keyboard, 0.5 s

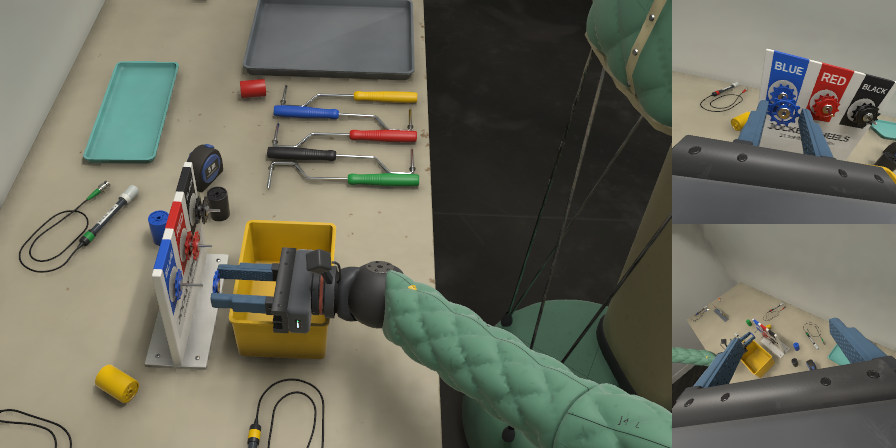R -80 394 1161, -62 40 -68, -73 3 68, 110. L -149 817 686, -100 1 8, 8 0 100, 40. Camera 1762, 0 71 70, 100 0 0

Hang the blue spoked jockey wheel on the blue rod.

L> a6 r1 w1 x10
